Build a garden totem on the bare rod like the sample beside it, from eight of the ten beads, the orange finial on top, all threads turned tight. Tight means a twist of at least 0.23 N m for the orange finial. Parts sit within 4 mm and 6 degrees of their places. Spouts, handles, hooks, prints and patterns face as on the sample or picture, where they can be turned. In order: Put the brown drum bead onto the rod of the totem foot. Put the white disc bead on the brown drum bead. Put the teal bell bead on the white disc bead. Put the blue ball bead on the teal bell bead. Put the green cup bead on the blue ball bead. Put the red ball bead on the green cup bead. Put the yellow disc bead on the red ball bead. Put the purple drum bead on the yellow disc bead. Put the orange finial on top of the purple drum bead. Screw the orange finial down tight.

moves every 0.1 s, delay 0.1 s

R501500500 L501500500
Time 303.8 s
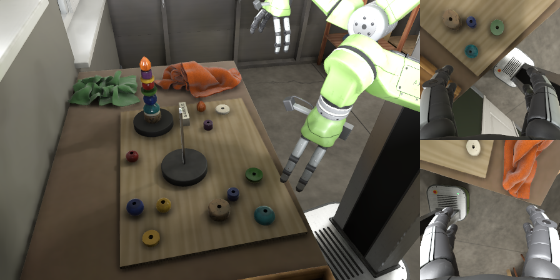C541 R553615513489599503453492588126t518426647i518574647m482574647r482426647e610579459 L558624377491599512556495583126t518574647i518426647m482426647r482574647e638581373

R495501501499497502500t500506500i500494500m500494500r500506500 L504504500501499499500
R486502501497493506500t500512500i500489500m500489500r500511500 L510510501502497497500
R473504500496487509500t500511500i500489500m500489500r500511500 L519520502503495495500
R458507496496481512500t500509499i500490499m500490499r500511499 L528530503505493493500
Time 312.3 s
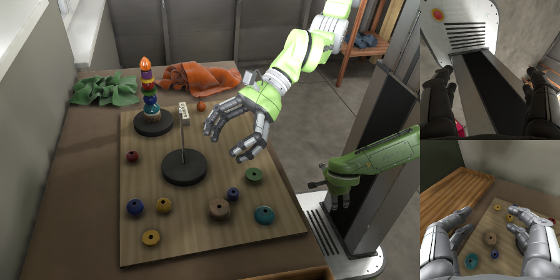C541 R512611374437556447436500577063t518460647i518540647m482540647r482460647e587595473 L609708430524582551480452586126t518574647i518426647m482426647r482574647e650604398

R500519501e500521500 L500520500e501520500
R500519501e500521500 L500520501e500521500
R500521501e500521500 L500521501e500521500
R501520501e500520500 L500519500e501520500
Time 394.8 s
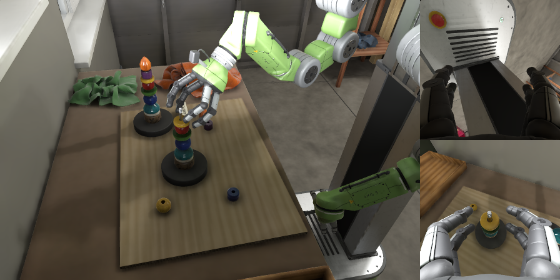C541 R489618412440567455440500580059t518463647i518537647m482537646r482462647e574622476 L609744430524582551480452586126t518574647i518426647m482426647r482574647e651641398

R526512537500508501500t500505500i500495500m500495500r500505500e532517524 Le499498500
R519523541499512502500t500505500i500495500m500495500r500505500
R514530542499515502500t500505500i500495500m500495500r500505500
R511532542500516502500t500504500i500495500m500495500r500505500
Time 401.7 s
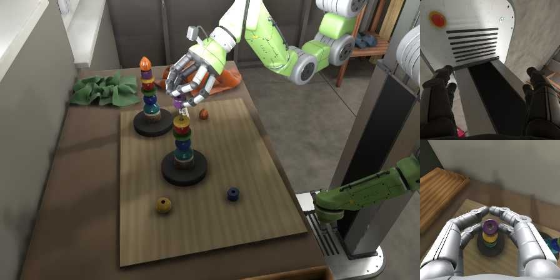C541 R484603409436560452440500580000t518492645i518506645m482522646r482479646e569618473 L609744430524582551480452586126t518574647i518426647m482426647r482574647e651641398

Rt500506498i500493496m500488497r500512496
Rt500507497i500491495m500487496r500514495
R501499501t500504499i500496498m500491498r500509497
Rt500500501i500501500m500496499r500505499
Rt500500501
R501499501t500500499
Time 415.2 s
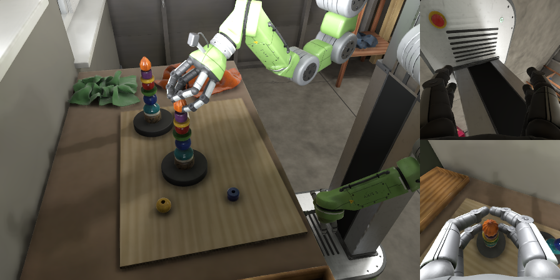C541 R485607408436559452440500580000t518491644i518507644m482522646r482479646e572619474 L609744430524582551480452586126t518574647i518426647m482426647r482574647e650641398

R500499501t500483502i500519502m500510501r500489501
Rr500493500
Rt500497500m500503500r500497500
Ri500502500
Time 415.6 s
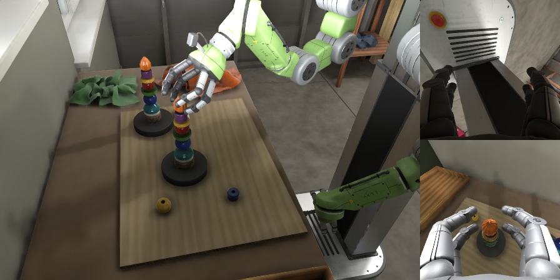C541 R484607409436560452440500580045t518469647i518530647m482531647r482469647e571619474 L609744430524582551480452586126t518574647i518426647m482426647r482574647e650641398

R501499500501500499500
R500500500505500493500
R499501499509500488500
R499501499510500486500
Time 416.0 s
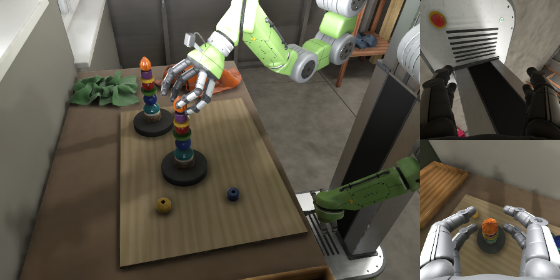C541 R484607409440567455440500580047t518468647i518532647m482532646r482468646e570616473 L609744430524582551480453586126t518574647i518426647m482426647r482574647e650641398

R500501500511500486500
R500501501511500486500
R501500500510500486500
R501500500510500486500
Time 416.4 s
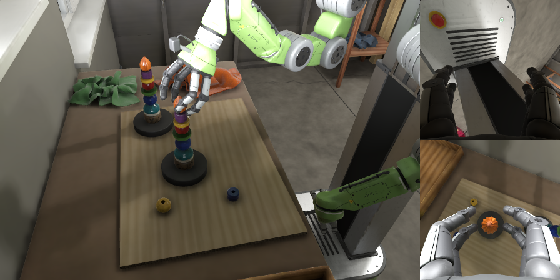C541 R484609409457584468440500580048t518468647i518532647m482532646r482468646e562603467 L609744430524582551480452586126t518574647i518426647m482426647r482574647e650641398

R500500501510500486500
R500500501510500486500
R501501501511500486500
R502501501511500486500e481469486 Le500501500
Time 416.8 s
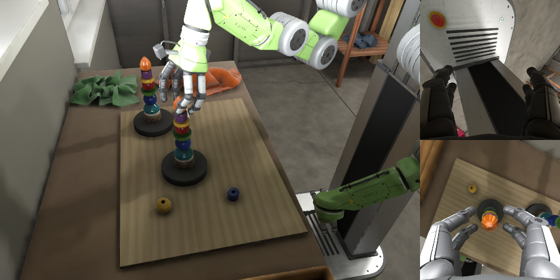C541 R485609409476595482440500580048t518468647i518532647m482532646r482468646e555589462 L609744430524582551480452586126t518574647i518426647m482426647r482574647e650641398

R502500501510500486500
R501499501510500486500e480471486 Le500501500
R501498501509493489500e481479486 Le500502500
R501498501505472494500
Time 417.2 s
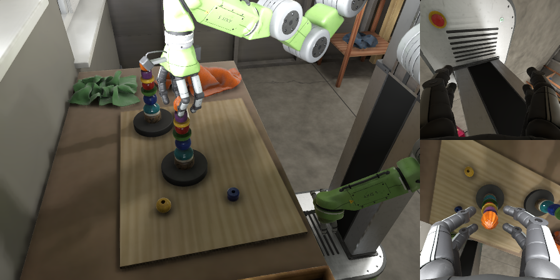C541 R486610410497600498439500579048t518468647i518532647m482532646r482468646e546575455 L609744430524582551480453586126t518574647i518426647m482426647r482574647e651641398

R501499501501453498500
R501499501499446500500
R501499501499445501500
R501499501500445501500
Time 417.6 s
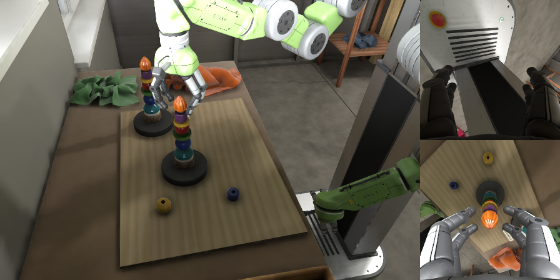C541 R486610410501600500403501523048t518468647i518532647m482532646r482468646e543574453 L609744430524582551480452586126t518574647i518426647m482426647r482574647e651641398

R501499501500445500500
R501499501500445500500
R501499501500445500500
R501499501500445500500
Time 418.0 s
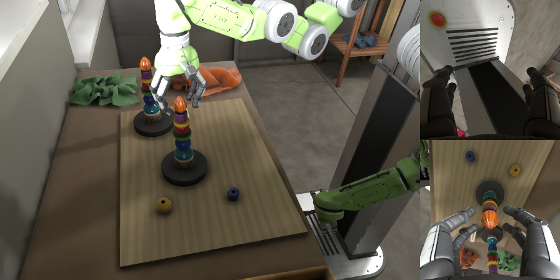C541 R486610409500600500418500443048t518468647i518532647m482532646r482468646e543575453 L609744430524582551480452586126t518574647i518426647m482426647r482574647e651641398

R501499501500445500500
R501500501499445500500
R501500501500445500500
R501499502500445500500
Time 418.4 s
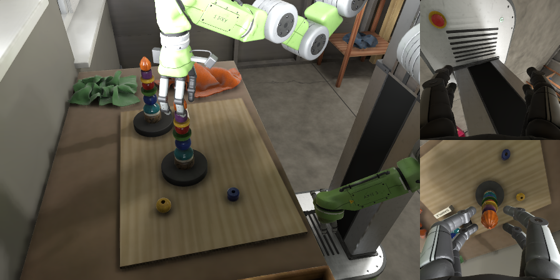C541 R486610409500600500486500401048t518468647i518532647m482532646r482468646e543575453 L609744430524582551480452586126t518574647i518426647m482426647r482574647e651641398

R501499501500444500500
R501499501500444500500
R501499501500445500500
R501499501500445500500
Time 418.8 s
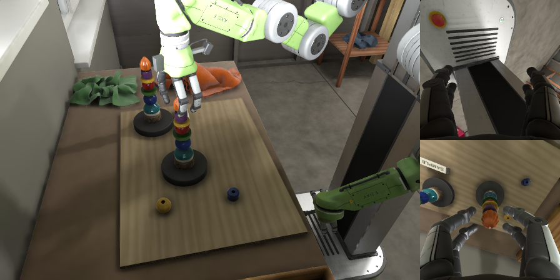C541 R486610410500600500565500424048t518468647i518532647m482532646r482468646e543575453 L609744430524582551480452586126t518574647i518426647m482426647r482574647e651641398

R501499501500445500500t500504500i500496500m500496500r500504500
R501499501500445500500t500509500i500490500m500491500r500509500
R501499501500445500500t500502500i500497500m500498500r500503500
R501500501499445500500t500506499i500491498m500491498r500509498
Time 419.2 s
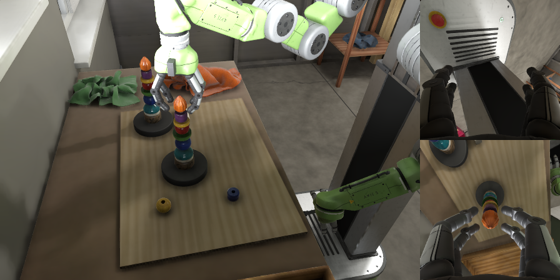C541 R486610410501600500600499497036t518474647i518526647m482527646r482473646e543575453 L609744430524582551480452586126t518574647i518426647m482426647r482574647e651641398

R501500501499445500500t500503500i500497500m500498500r500502500
R501499501500445500500t500504500i500496500m500496500r500504500
R501499501500445500500t500504501i500497501m500497501r500503501
R501499501500444500500t500504500i500496500
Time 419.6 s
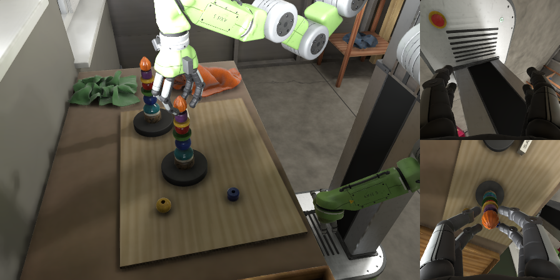C541 R486610409501600500570499571029t518477646i518522646m482524646r482477646e543575453 L609744430524582551480452586126t518574647i518426647m482426647r482574647e651641398

R501499501499451500500t500505500i500495500m500496500r500504500
R501499501499473500500t500505500i500495500m500496500r500505500
R501500502500491501500t500505500i500495500m500496500
Rt500505500i500495500m500496500r500504500
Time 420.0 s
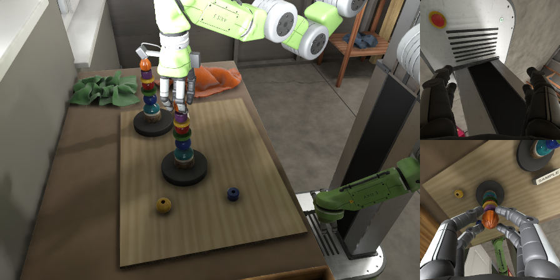C541 R486610409501600500522500598017t518483647i518517647m482519646r482482646e543575453 L609744430524582551480452586126t518574647i518426647m482426647r482574647e651641398

R501499501t500505500i500495500m500496500r500505500
R501499501500502500500t500505500i500495500m500496500
R501499501500519500500t500500499m500496500r500505500
R501499501500541500500t500499500i500500499m500495500r500501500
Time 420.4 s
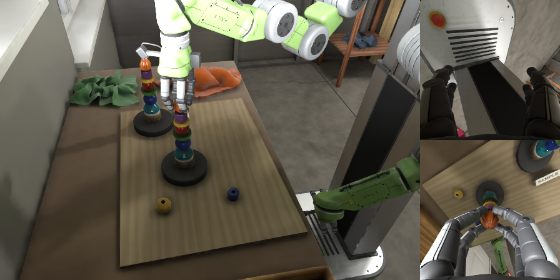C541 R486610410500600500525500597008t519488647i518512647m482515647r482486647e543575453 L609744430524582551480452586126t518574647i518426647m482426647r482574647e651641398

R501499501500553500500t500506498i500493497m500493497r500507497e500496501
R501499501500555500500t500512495i500485493m500486493r500514493e499500500
R501499501500555500500t500516493i500478490m500480490r500521490e500500500
R501499501500555500500i500480490m500482491e500499500
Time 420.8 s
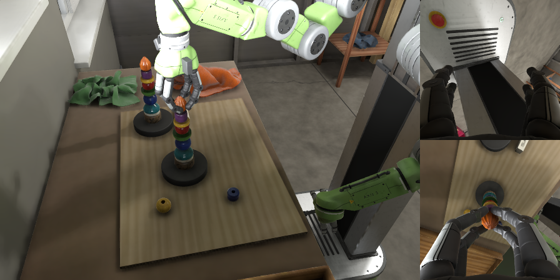C541 R486610410501600500586499551002t519491645i518509646m482511645r482489645e543573453 L609744430524582551480452586126t518574647i518426647m482426647r482574647e651641398

R501498501500555500500e500499500
R501498501500555500500m500482492e500500500
R501498501500555501500e500500500
R501498501500555501500e500500500
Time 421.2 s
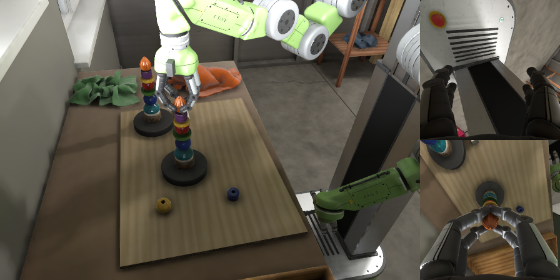C541 R486610410501600500596499471000t519493645i518509646m482511645r482490645e543573453 L609744430524582551480452586126t518574647i518426647m482426647r482574647e651641398

R501498500500555500500e499499500
R500498501500555500500e499498500
R500498501500555500500e499498500
R500498501500555500500e499499500
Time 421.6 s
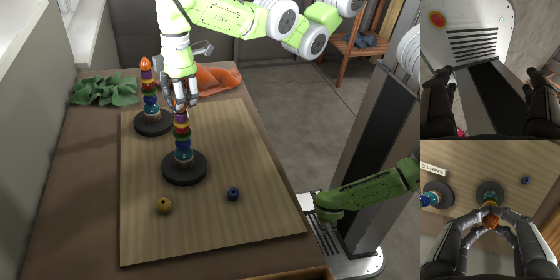C541 R486610410500600500544500410000t519493645i518509646m482510645r482490645e544573453 L609744430524582551480452586126t518574647i518426647m482426647r482574647e651641398

R500498501500555500500e499499500
R500498501500556500500e499500500
R500498501500555500500e499501500
R500498501500555501500e500500500
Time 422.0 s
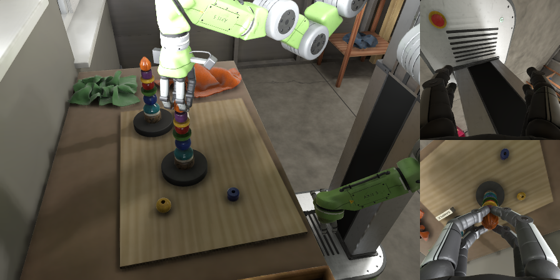C541 R486610410501600500463500407000t519493645i518509646m482510645r482490645e543573453 L609744430524582551480452586126t518574647i518426647m482426647r482574647e651641398

R500498501500556501500e500499500
R500498501500555500500e500499500
R500498501500555500500i501480490m501484492e499499500
R501498501500555500500e500499500
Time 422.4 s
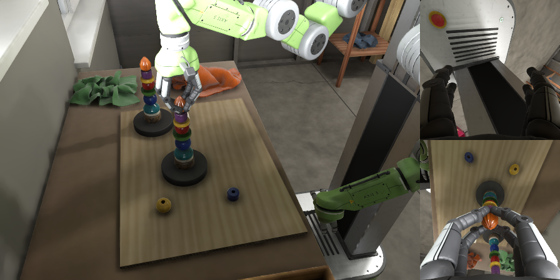C541 R486610409501600500406501465000t519492645i518508645m482510645r482490646e543573453 L609744430524582551480452586126t518574647i518426647m482426647r482574647e651641398

R501498501500555500500e500499501
R501498501500555500500e500499501
R501498501500556501500e501499501
R501498501500556501500t499510496i501484492m501486494r501516493e501498501
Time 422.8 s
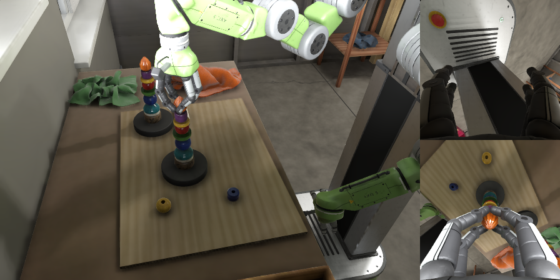C541 R486610409501600500411501546000t519493645i518508645m482510645r482490646e543573453 L609744430524582551480452586126t518574647i518426647m482426647r482574647e651641398

R501498501500555500500t499504498i500493497m500494497r500507497
R500499501500545500500t500499500i500501500m500501500r500499500
R500499501500524500500r500499500
Rt500499500i500501500m500501500r500499500
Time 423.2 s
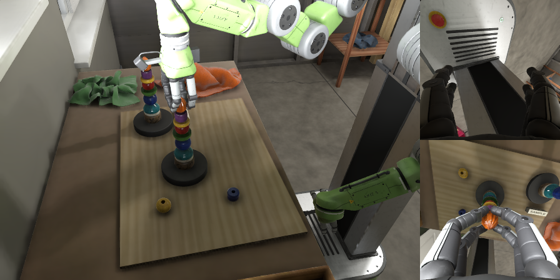C541 R486610410500600500463500593003t520491646i518510646m482512646r482488646e544571454 L609744430524582551480452586126t518574647i518426647m482426647r482574647e651641398

Rt500498500i500502500m500501500r500498500
Rt500495500i500505500m500504500r500496500
Rt499487500i500513500m500512500r500488500
R501500501500487500500t499481500i500521500m500521500r500481500
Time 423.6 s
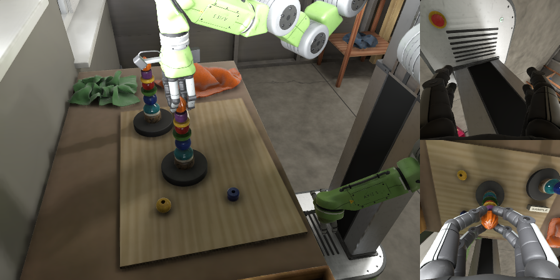C541 R486610410500600500465500594010t520487646i518513646m482514646r482485646e544571454 L609744430524582551480452586126t518574647i518426647m482426647r482574647e651641398

R501500501500465500500t499483500m500521500r500479499e497510498
R501500501500450500500i500511500m500510500r500489500 Le499499500
R501500501500446500500t500496500i500504500r500497500
R501499501500445500500t500499501m500498501r500502501
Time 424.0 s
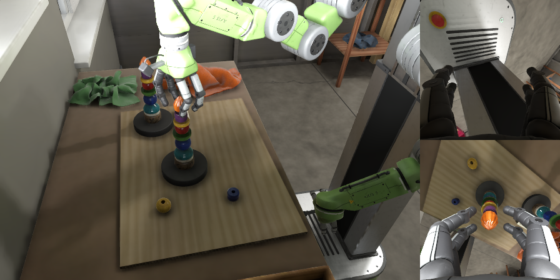C541 R485610409501600500421500562047t519468646i518532646m482534646r482466646e543574453 L609744430524582551480452586126t518574647i518426647m482426647r482574647e651641398

R501500501500444500500
R501499501499445500500
R501499501499445500500
R501499501500445500500
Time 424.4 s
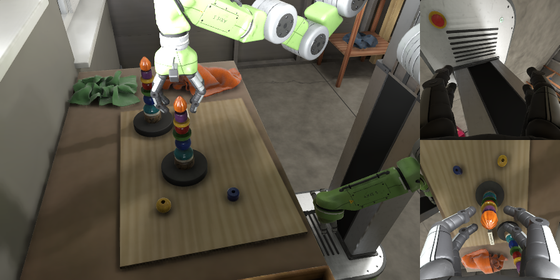C541 R485610409500600500401500483048t519468647i518532646m482532647r482468647e543575453 L609744430524582551480452586126t518574647i518426647m482426647r482574647e651641398

R501499501500445500500
R501499501500445500500
R501499501500444500500
R501500501500445500500
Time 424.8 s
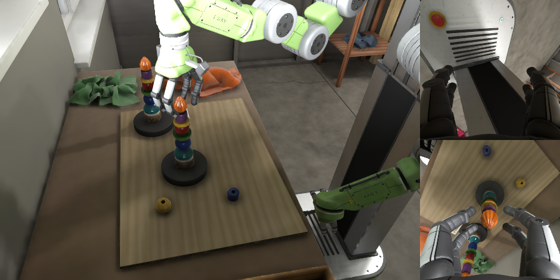C541 R485610409500600500446500416048t519468647i518532646m482532647r482468647e543575453 L609744430524582551480452586126t518574647i518426647m482426647r482574647e651641398

R501500501500445500500
R501499501500445500500
R501499501500445500500
R501499501500444500500
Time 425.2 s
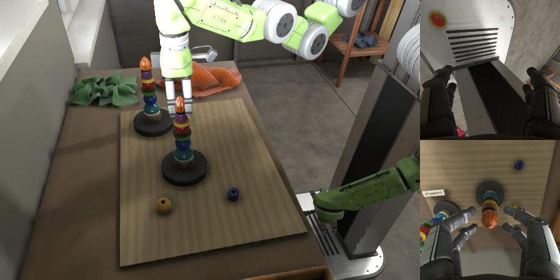C541 R485610409500600500526500403048t519468647i518532646m482532647r482468647e543575453 L609744430524582551480452586126t518574647i518426647m482426647r482574647e651641398

R501499501499445500500
R501499501499445500500
R501499502500445501500
R501499502500445501500
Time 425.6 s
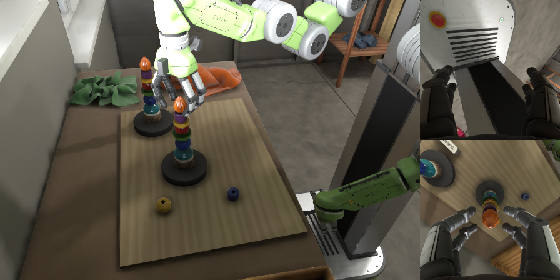C541 R485610409501600500589499455048t519468647i518532646m482532647r482468647e543575453 L609744430524582551480452586126t518574647i518426647m482426647r482574647e651641398

R501500501500445500500
R501500501500445500500t500506500i500495501m500494500r500506500
R501499501500445500500t500511500i500489501m500489500r500511500
R501499501500445500500t500503499i500496499m500495499r500505499
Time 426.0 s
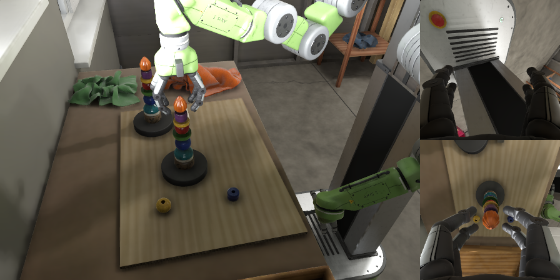C541 R485610409500600500594500535043t519471647i518530647m482529647r482471647e543576453 L609744430524582551480452586126t518574647i518426647m482426647r482574647e651641398

R501499501500445500500t500508498i500488497m500487497r500512497
R501499501500445500500t500503500i500496500m500496500r500504500
R501499501499444500500t500505499i500493499m500494499r500506499
R501499501499445500500t500499501i500501501m500501501r500499501
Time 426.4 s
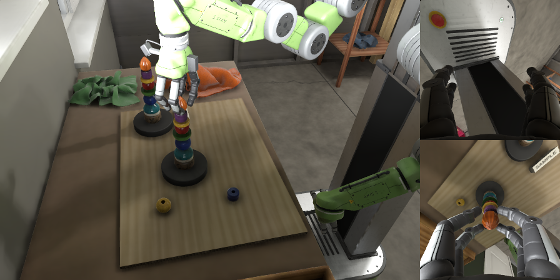C541 R485610409501600500547499588026t519479646i518520645m482519645r482480645e543575453 L609744430524582551480452586126t518574647i518426647m482426647r482574647e651641398

R502499500499448501500t500503501i500497501m500497501r500503501
R503499499500466501500t500503501i500497501m500497501
R502500500500487500500t500505500m500496500r500504500
Rt500505500i500495500m500495500r500505500
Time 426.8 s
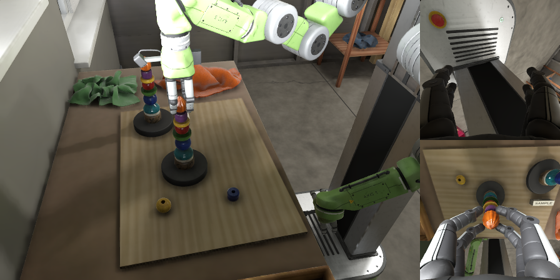C541 R486610409500600500478500598021t519481647i518518647m482518647r482482647e543576453 L609744430524582551480452586126t518574647i518426647m482426647r482574647e651641398

R501499501500500500500t500505500i500495500m500495500r500505500
R501499501t500505500i500495500m500500499r500505500
R501499501500509500500t500501499i500498499m500497499r500501499
R501499501500530500500t500505497i500491496m500490496r500508496
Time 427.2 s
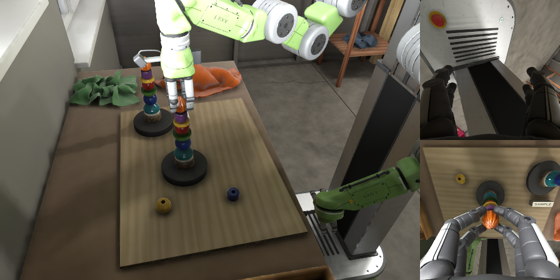C541 R486610409500600500478500597010t519488647i518514647m482515647r482487647e543575453 L609744430524582551480452586126t518574647i518426647m482426647r482574647e651641398

R501499501500548500500t500509495i500484492m500482493r500515493e501498501
R501499500500554500500t500512495i500480491m500479491r500519491
R501498500500555500500i500481491m500480491r500519491e501496500
R501498500500555501500t499510496e501498500
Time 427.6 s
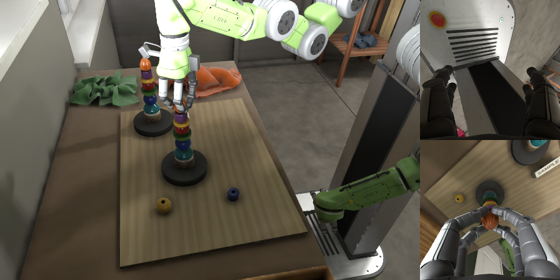C541 R486611409501600500545499589003t519491644i518511645m482511645r482491645e543574453 L609744430524582551480453586126t518574647i518426647m482426647r482574647e651641398

R501498500500555501500e500500500
R501498500500555500500e499500499
R501498500499555500500e499500499
R501498500500555500500e500499500
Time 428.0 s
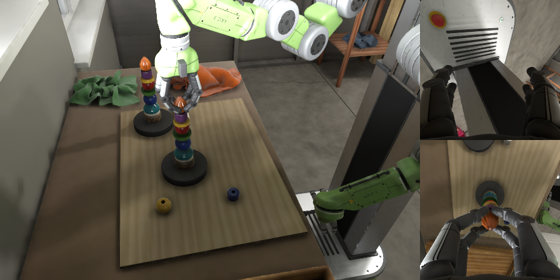C541 R486611409500600500596500527003t519491645i518510645m482510645r482491645e544574453 L609744430524582551480452586126t518574647i518426647m482426647r482574647e651641398

R501498499500556500500e499498499
R501498499500555500500e500499499
R501498500500555500500e500499500
R501498499500555500500e500499500
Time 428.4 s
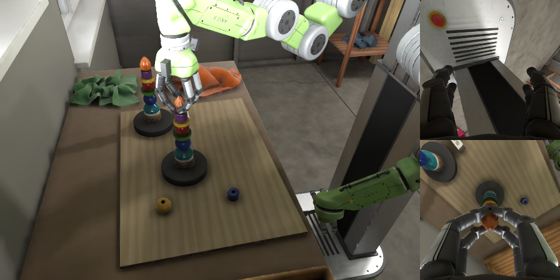C541 R486611409500600500585500447003t519491645i518510645m482509645r482491645e544574453 L609744430524582551480453586126t518574647i518426647m482426647r482574647e651641398

R501498499500556500500e500500500
R501498500500556500500e500500500
R501498500499555500500e500500500
R501498500499555500500e500499500
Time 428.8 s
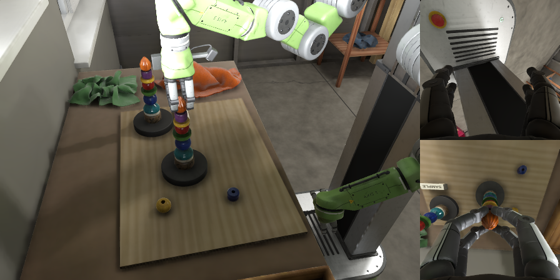C541 R486611409501600500517500402003t519491645i518510645m482509645r482491645e544574453 L609744430524582551480452586126t518574647i518426647m482426647r482574647e651641398

R501498500500556500500e500499499
R501498499500556500500e500499499
R501498499500555500500e500500499
R502498500500555500500e500500500
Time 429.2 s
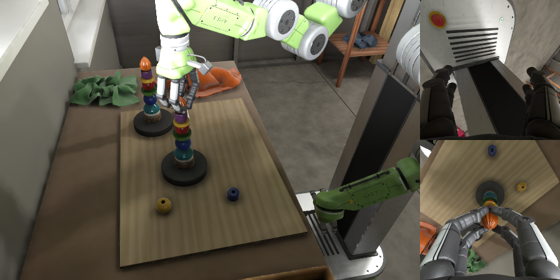C541 R486611409501600500438500421003t519491645i518510645m482509645r482491645e544573453 L609744430524582551480453586126t518574647i518426647m482426647r482574647e651641398

R502498499500555500500e500500500
R501498499500555501500e500499500
R502498499499555501500e500500500
R502498499499555500500e499501500
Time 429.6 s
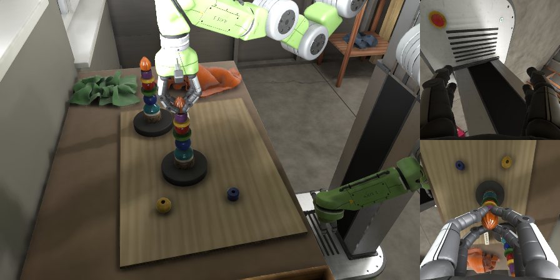C541 R486611410500600500400500492003t519491645i518509645m482509645r482491645e544573453 L609744430524582551480453586126t518574647i518426647m482426647r482574647e651641398

R501498499500555500500e499499499
R501498499500555500500e500498499
R501498499500556500500t499507497i500490496m500490496r500510496
R501498499500555500500t500501499i500498499m500498499r500502499
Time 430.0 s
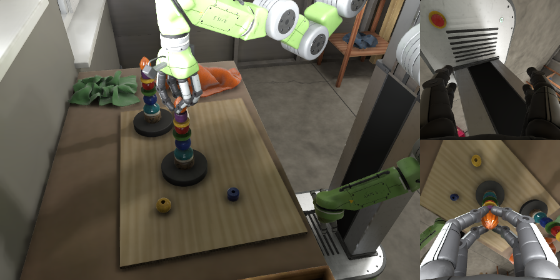C541 R486611410501600500427501569003t519491645i518510645m482509645r482491645e544573453 L609744430524582551480453586126t518574647i518426647m482426647r482574647e651641398

R500499499500540501500t500499500i500501500m500501500r500499500
R500499499500518501500t500498500i500501500r500498500
Rt500498500i500501499m500501499r500498500
Rt500497500i500501499m500501499r500497500
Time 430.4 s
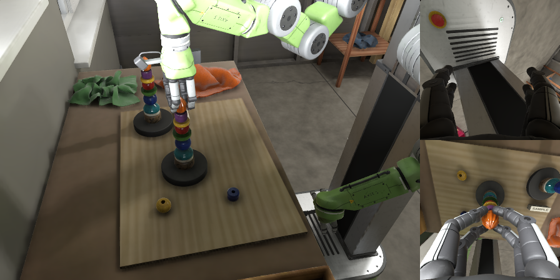C541 R486611409500600500466500594007t519489645i518513646m482512646r482489645e544571454 L609744430524582551480452586126t518574647i518426647m482426647r482574647e651641398

Rt499491501i500507500m500508500r500491501
R500499500500495500500t499486501i500515500m500516500r500482501
R500499501500476500500t499483501i500522500m500523500r500478500
R501500501500456500500i500514501m500518500r500486501e497512498 Le500499500
